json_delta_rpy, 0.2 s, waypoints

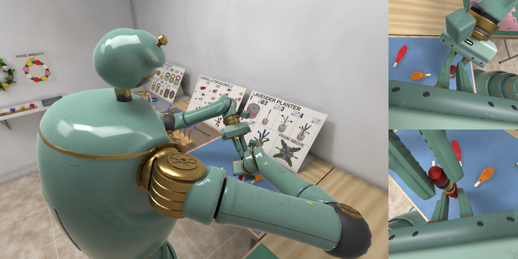R 461 -112 101, 35 49 -80, 82 -57 1, 19. L 467 -103 190, -17 -69 -70, -97 25 -1, 13. Base. Camera -70 -494 688, 52 68 -51, 79 -61 -2

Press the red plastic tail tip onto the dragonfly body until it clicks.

{"right": {"position": {"x": -0.6, "y": -0.4, "z": -0.6}, "rotation": {"roll": -0.1, "pitch": 0.0, "yaw": 0.0}, "grip": 0.00}, "left": {"position": {"x": 0.0, "y": -0.4, "z": 0.0}, "rotation": {"roll": 0.0, "pitch": -0.1, "yaw": 0.0}, "grip": 0.00}, "base": {"forward": 0.0, "left": -0.2, "turn_left": 0.0}}
